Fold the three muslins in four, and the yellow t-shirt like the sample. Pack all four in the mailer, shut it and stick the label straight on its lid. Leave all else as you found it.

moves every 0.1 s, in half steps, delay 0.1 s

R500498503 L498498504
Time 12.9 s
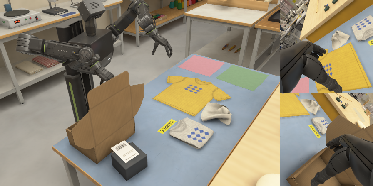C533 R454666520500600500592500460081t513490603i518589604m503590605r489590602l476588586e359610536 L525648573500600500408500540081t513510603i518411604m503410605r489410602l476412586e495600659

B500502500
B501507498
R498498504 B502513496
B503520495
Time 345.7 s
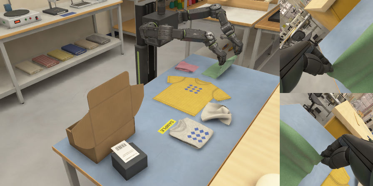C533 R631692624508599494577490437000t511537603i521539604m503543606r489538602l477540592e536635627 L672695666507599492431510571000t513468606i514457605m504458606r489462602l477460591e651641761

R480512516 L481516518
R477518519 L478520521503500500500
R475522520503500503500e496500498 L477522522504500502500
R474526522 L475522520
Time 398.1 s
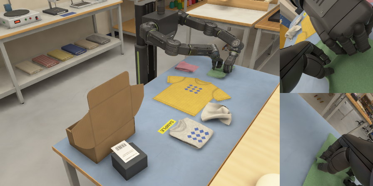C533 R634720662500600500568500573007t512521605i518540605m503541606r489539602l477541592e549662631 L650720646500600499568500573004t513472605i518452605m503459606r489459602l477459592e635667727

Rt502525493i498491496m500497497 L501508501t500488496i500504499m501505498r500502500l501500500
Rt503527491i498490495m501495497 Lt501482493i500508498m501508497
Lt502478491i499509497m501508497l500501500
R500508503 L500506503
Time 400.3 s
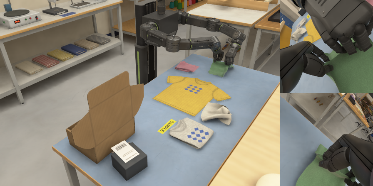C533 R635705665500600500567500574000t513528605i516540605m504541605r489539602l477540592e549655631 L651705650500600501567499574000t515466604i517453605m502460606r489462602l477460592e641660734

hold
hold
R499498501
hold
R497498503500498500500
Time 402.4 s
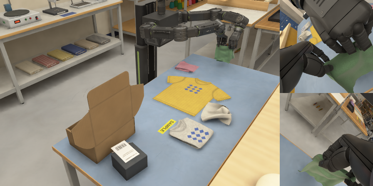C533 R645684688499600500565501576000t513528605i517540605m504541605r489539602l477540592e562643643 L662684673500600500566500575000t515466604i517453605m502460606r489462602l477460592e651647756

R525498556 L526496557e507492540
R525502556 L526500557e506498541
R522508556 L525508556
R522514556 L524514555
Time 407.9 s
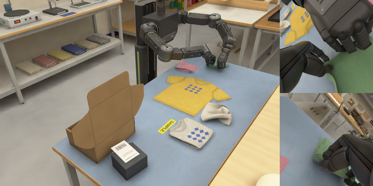C533 R625717672512599513565483574000t513528605i517540605m504541605r489539602l477540592e536669626 L642717658512598513565483574000t515465604i517453605m502460606r489462602l477460592e645654740

hold
R496500501501500501500 L497498500
R494502500t501514495i500496498m499501499r500505501l498505501 L496500498t499491496i500504498m501500498r500494501l498494501
R494502497t500499499i501513502m499512501r498517502l497516502 L494500497t498506500i501493500m501488500r499487501l498483501
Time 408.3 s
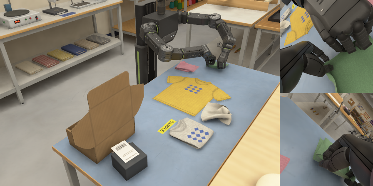C533 R624717672511599513565483574000t513528605i517540605m504541605r489539602l477540592e536669626 L642717657512599513564483574000t515465604i517453605m502460606r489462602l477460592e645654740

R493500496500498500500t500489500i501519501m499519501r500519501l499520500 L493500496t497517501i501486501m500482501r500479500l499479500
R493500496t500485500i500518500m500516500r500516499l502518499 L493498496t497520501i500485500m501482500r500480500
R493498496i500512499m500511500r502509498 L493498496t498514500i500491500m501488499r501489499l501493499
R493498496t500495500r501505499l501505499 L493498496t500505500m501494499r501495499l501495499
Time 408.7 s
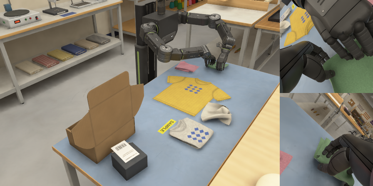C533 R623717671511598513564483575028t513519604i518559606m503559605r489559603l476561592e535670625 L641717656512598513564483574028t513481604i518439605m503441606r489440603l476439592e644655739

R493498496m500502500 L493498496t500501500
R493500496 L493498496
R493500496 L493498496
R494498497
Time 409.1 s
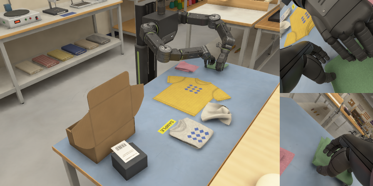C533 R622717670511598513564483575034t513516604i518562605m503562605r489563602l477564592e534670625 L640717655512598513564483574034t513484604i518438605m503437605r490437602l476436592e644655737

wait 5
R500500503 L499500501
hold
hold
hold
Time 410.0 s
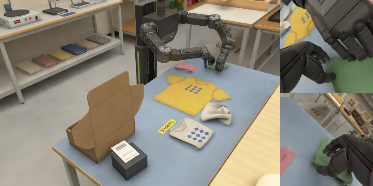C533 R622717669511598513564483575034t513516604i518562605m503562605r489563602l477564592e533670625 L639717654512598513564483574034t513484604i518438605m503437605r490437602l476436592e643655737

R499488501499500501500 L500490503499500501500
R500478500497502503500 L500480503498500504500
R500466500494502505500 L503468503496500507500
R497460500490502507500 L504460504491500508500
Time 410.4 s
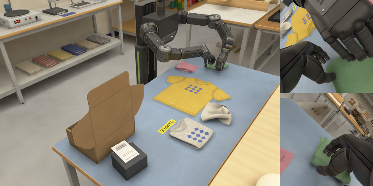C533 R622715669510599512565484574034t513516604i518562605m503562605r489563602l477564592e534669625 L639715654510599512565484575034t513484604i518438605m503437605r490437602l476436592e644655737

R496458498488502508500 L512456510491496508500
R493460496488502508500 L522458521490492510500e516484532
R490466495491502508500 L532464528491492508500e517488536
R487474495493502507500 L537470534491492505500
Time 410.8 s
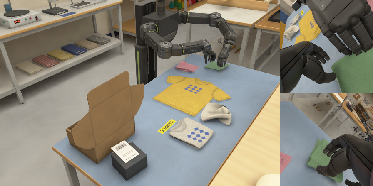C533 R621708668505600506566492574034t513516604i518562605m503562605r489563602l477564592e535663624 L642708656505600507563492577034t513484604i518438605m503437605r490437602l476436592e646653741

R487480495494502505500 L540476534493494504500
R487482495496502504500 L541480535496494504500
R487484495496502504500 L540482534496496504500
R487486495496502504500 L536482532497496503500
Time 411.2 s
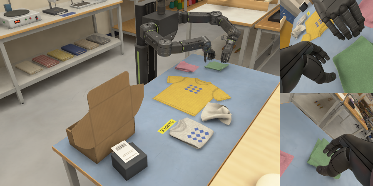C533 R619704667502600502568497574034t513516604i518562605m503562605r489563602l477564592e534659624 L650704662502600502560497580034t513484604i518438605m503437605r490437602l476436592e649652749

R490488495 L527486526497496503500
R493492498 L521488519
R496494498 L511492512
R497498500499500501500 L504496507
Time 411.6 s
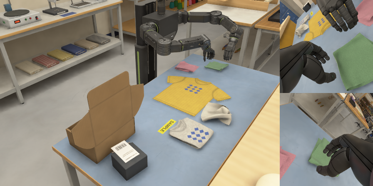C533 R618703666501600501568499573034t513516604i518562605m503562605r489563602l477564592e533657623 L655701666500600501559500581034t513484604i518438605m503437605r490437602l476436592e651652754

R497498500
hold
hold
R497498491500508500500t500495500i500506500m500506500r500506500l500506500e494490497 L501498501500494500500t500506500i500494500m500494500r500494500l500494500
R496496481500514500500t500493500i500507500m500507500r500508500l501506500 L504496504500486500500t500507500i500493500m500493500r500493500l501494500e501490507
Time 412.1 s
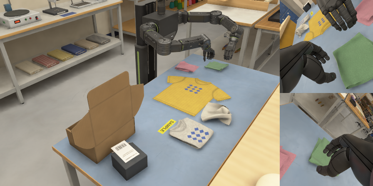C533 R618702666500600500568500573034t513516604i518562605m503562605r489563602l477564592e533657623 L655701667500600501559499581034t513484604i518438605m503437605r490437602l476436592e651652755

R494494470500524500500i500506500m500506500 L508496506500478500500i500494500l501496500
R491492462500530500500l500503500 L512494507499472499500t500503500l500497500
R493492452500536500500 L517496509499468499500
R495492445500538500500 L518496508499464499500
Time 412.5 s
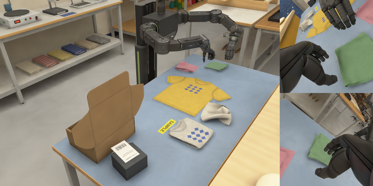C533 R617702661500600500577500564048t513509604i518569605m503569605r489570602l477571592e530654622 L657701667500600501549499587047t512490604i518431605m503431605r490430602l477429592e652650758

R496494443500542500500 L520496509499462501500
R498494442500542500500 L520494506499460501500
R500494442499542499500 L522496506500460500500
R500494442499542499500 L521498505500462500500e498476510
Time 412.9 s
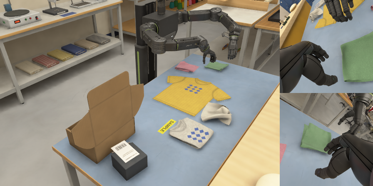C533 R616701652500600501589500545048t513509604i518570605m503570605r489570602l477572592e524653621 L660700668500600500530500595048t512491604i518430605m503430605r490430602l477428592e652648762

R503496442499542499500 L522498506499462499500
R505496444500542500500 L522498506499462499500
R506498445499542501500 L524498505499460499500
R508498444499542501500 L525498504500460500500
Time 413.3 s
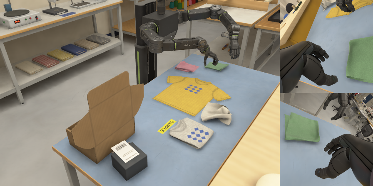C533 R617700640500600501599500517048t513509604i518570605m503570605r489570602l477572592e521651620 L665700669500600500503500600048t512491604i518430605m503430605r490430602l477428592e652643764

R509500445497542500500e504488502 L524498502500458500500
R510500444499542499500 L524500502501458499500
R512500445499542499500 L525500501501458499500
R513502444500542500500 L525502501500458500500
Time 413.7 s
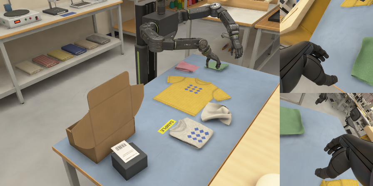C533 R619700630500600500600500491048t513509604i518570605m503570605r489570602l477572592e522650620 L670700670500600500477500597048t512491604i518430605m503430605r490430602l477428592e651639764

R516502444499542501500 L527502499499458499500
R519504444497542500500 L528504498499458499500
R519504444497544500500 L530504497500458497500
R520504445499542499500 L528504498500458500500
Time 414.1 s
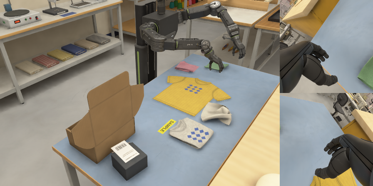C533 R621701620499600501595501468048t513509604i518570605m503570605r489570602l477572592e525649621 L674701669500600500455500589048t512491604i518430605m503430605r490430602l477428592e650635761

R520504448499540499500 L527504497500460500500
R520504454499536499500e539498513 L524504497500464500500e498516474
R517504462499530501500 L520504498501470499500e499522479
R514504474499522501500 L516502499501476499500e501522483
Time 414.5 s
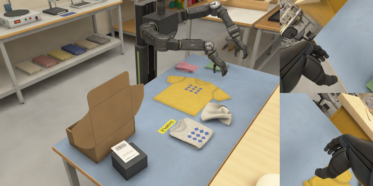C533 R626702609500600501582500442048t513509604i518570605m503570605r489570602l477572592e531650623 L680702668499600500432500573048t512491604i518430605m503430605r490430602l477428592e649635757

R508502485 L508500500
R502500493499506499500 L503500500499494499500
hold
hold
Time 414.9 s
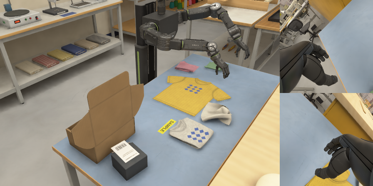C533 R628703605499600500576501435048t513509604i518570605m503570605r489570602l477572592e534649624 L683703668500600500425499566048t512491604i518430605m503430605r490430602l477428592e649638755

hold
B500498500
B499491500
B498481500
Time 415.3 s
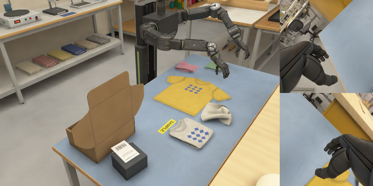C533 R628703605500600500575500434048t513509604i518570605m503570605r489570602l477572592e534650624 L683703668500600500424500565048t512491604i518430605m503430605r490430602l477428592e649638755

L493496498 B497471500
B497462500
B496454500
B495447500
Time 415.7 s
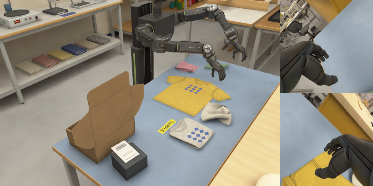C533 R617703595500600500575500434048t513509604i518570605m503570605r489570602l477572592e525650615 L672703658500600499424500566048t512491604i518430605m503430605r490430602l477428592e640638747

B495442500
B494437500
B494434500
B494433500
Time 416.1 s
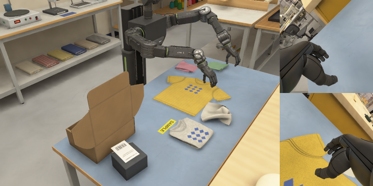C533 R598703577500600500575500434048t513509604i518570605m503570605r489570602l477572592e507650598 L653703640500600499424500566048t512491604i518430605m503430605r490430602l477428592e622638730

B494433500
R500498503 B494434500
B494437500
B494442500
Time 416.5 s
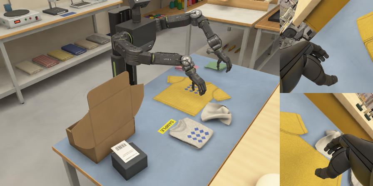C533 R577703556500600500575500434048t513509604i518570605m503570605r489570602l477572592e486650578 L632703619500600500424500565048t512491604i518430605m503430605r490430602l477428592e601638709

B495448500
B496455500
B497463500
B498472500
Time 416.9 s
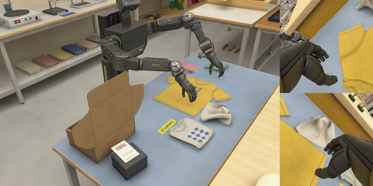C533 R561703541500600500575500434048t513509604i518570605m503570605r489570602l477572592e469649562 L616702604500600500424500565048t512491604i518430605m503430605r490430602l477428592e584638693

B498482500
B499492500
hold
hold
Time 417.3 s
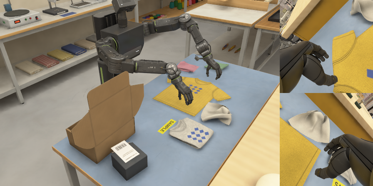C533 R556703537500600500575500434048t513509604i518570605m503570605r489570602l477572592e463649556 L611702599500600500424500565048t512491604i518430605m503430605r490430602l477428592e578638687

hold
hold
hold
hold
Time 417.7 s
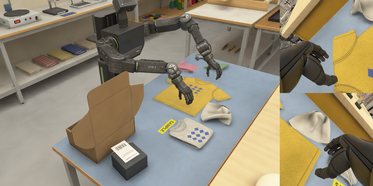C533 R556703537500600500575500434048t513509604i518570605m503570605r489570602l477572592e463650556 L611703600500600500424500565048t512491604i518430605m503430605r490430602l477428592e578638687

hold
R500504503 L499504501
R500512503 L499512501
R500520503 L497520503
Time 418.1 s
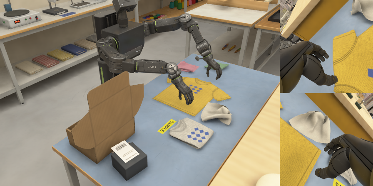C533 R557703537500600500575500434048t513509604i518570605m503570605r489570602l477572592e463650556 L611703600500600500424500565048t512491604i518430605m503430605r490430602l477428592e578638687

R498526504 L497526503
R498530504 L497532503
R501534504 L499536501
R501536504 L499536501
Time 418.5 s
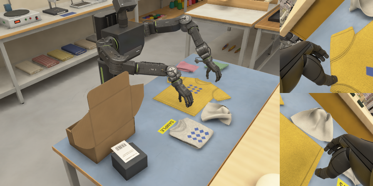C533 R557708537500600500575500434048t513509604i518570605m503570605r489570602l477572592e464652556 L611708600500600500424500565048t512491604i518430605m503430605r490430602l477428592e578640686

R501538504 L499538501
R500534503 L497534503
R498530504 L498532504
R498524504 L497524503
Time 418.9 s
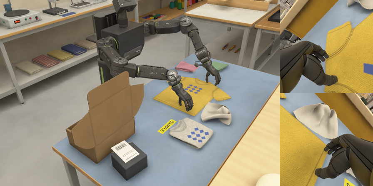C533 R557715538500600500575500434048t513509604i518570605m503570605r489570602l477572592e465655556 L611715600500600500424500566048t512491604i518430605m503430605r490430602l477428592e579644685

R500518503 L499518501
R499512501 L499512501
R499504501 Le497502491
hold
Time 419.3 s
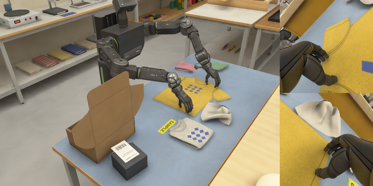C533 R557718538500600500575500434048t513509604i518570605m503570605r489570602l477572592e465657556 L611718600500600500424500566048t512491604i518430605m503430605r490430602l477428592e579646685

hold
hold
hold
R499502501 L499502501
R499506501 L499506501
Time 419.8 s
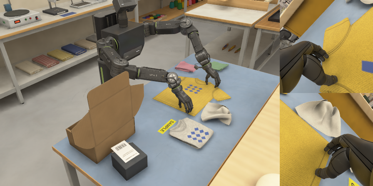C533 R557718538500600500575500434048t513509604i518570605m503570605r489570602l477572592e465658556 L611719600500600500424500565048t512491604i518430605m503430605r490430602l477428592e578646684

R499510501 L499508501
R499510501 L497508503
R497510503 L497508503
R497512503 L499508501
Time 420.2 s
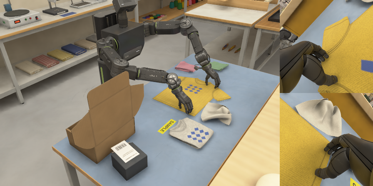C533 R557720538500600500575500434048t513509604i518570605m503570605r489570602l477572592e465658556 L611720600500600499424500565048t512491604i518430605m503430605r490430602l477428592e578646684

L499510501
hold
L499508501
Lt501501500
Lt501502501
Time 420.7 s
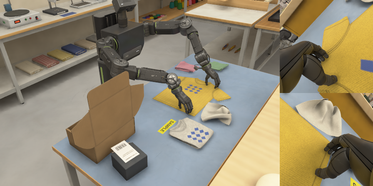C533 R557720538501600500575499434048t513509604i518570605m503570605r489570602l477572592e466659556 L611720600500600499424501565048t512490604i518430605m503430605r490430602l477428592e578647684

hold
Rt500499501m500500501 Li500501501m501500501
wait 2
Rt500502500i500497500m500497500r500497500l500497500 Lt501500500i500502500m500503500r500503500l500503500
Rt500503499i500495500m500495500r500495500l500495500 Lt500497500m500505500r500505500l500505500
R499510501i500495500r500495500l500495500 L500508500i500503500m500505500r500505500l500505500
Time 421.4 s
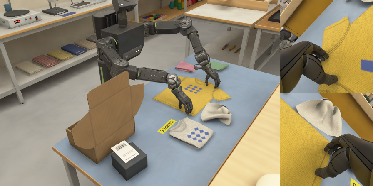C533 R557720538501600500575500434047t512510605i518570605m503570605r489570602l477571592e466659556 L611720600500600499424501565047t512490605i518430606m504430605r490431602l477429592e578647684

Rt500505500i500495500m500495500r500495500l500495500 Lt500496500i500504500m500505500r500505500l500505500
Rt500505500i500495500m500496500r500495500l500495500 Lm500505500r500505500l500505500
Rt500505500i500495500m500496500r500495500l500495500 Li500505500m500505500r500505500l500505500
Ri500495500m500496500r500494500l500495500 Lt501496500i500506500m500505500r500505500l500505500
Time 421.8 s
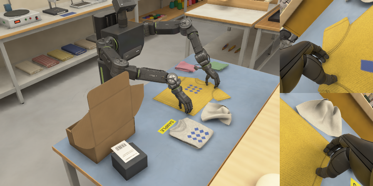C533 R557720538501600500575499434040t512512604i517565605m503564605r489563602l477564592e466659556 L611720600500600499424501566043t512489605i518433606m504436605r490437602l477436592e578647684

Rt501505500i500495500m500496500r500494500l500495500 Lt501495500i500506500m500505500r500505500l500505500
Ri500495500m500496500r500494500l500495500 Lt500494500i500507500m500505500r500505500l500505500
R497512500t500505500i500495500m500496501r500494500l500495500 Li500508500m500505500r500505500l500505500
Rt500505500i500495500m500496501r500494500l500495500 Lt500494500i500508500m499505500r500505500l501505500
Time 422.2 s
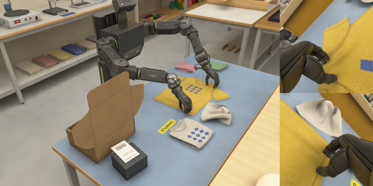C533 R557720538501600500575499434033t512514604i517560605m503560605r489556602l477558592e466659556 L611720600500600499424501566035t512487605i517438606m504441605r490444602l476442592e578647684

R497510500t500505500i500495500m500496500r500494500l500494500 Lt501493500i500508500m499505500r500505500l501505500
Rt500506500i500495500m500495500r500494500l500494500 Lt501492499i500509499m500505500r500505500l500505500
Rt500506500i500495500m500496500r500494500l500494500 Lt500492499i500509499m500506500r500505500l500505500
Rt500506500i500495500m500496500r500494499l501494500 Lt500493499i500508499m500506499r500505500l500505500
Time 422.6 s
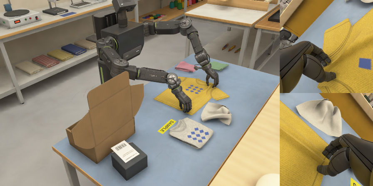C533 R557720538501600500575499434025t512518605i517555605m503555605r489548603l476551592e466659556 L611720600500600499424501566022t513482605i518446606m503447605r490450602l477448592e578647684

Rt500507500i500495500m500496500r500494499l501494500 Lt500494500i500506500m500505500r500505500l500505500
Rt500507500i500494500m500496501r500494500l500494500 Lt500495500i500506500m500505500r500505500l500505500
Rt500507500i500494500m500496501l500495500 Lt500495500i500506499m500504500r500505500l500505500
Rt501508499i500494499m500495500 Lt500494500i500507498m500505500r500505500l500506500
